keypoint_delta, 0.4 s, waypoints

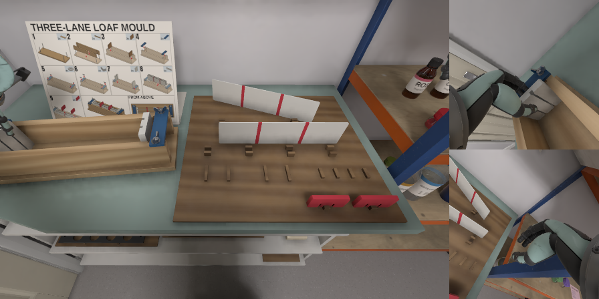R 400 186 317, 0 100 0, 17 0 99, 21, tips 13 22 105, 20 56 105, 6 56 105. L -563 355 359, -9 100 -1, 99 9 9, 30, tips 13 -18 105, 18 -61 106, 4 -60 105. Base. Head 0 40. Camera 468, 0 76 65, 100 0 0

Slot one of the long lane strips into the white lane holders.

R500500501499499498500500498t500499500i500500500m500500500 L509478501504501500495500499t500499500i500501500m500501500 B501500500 E500500
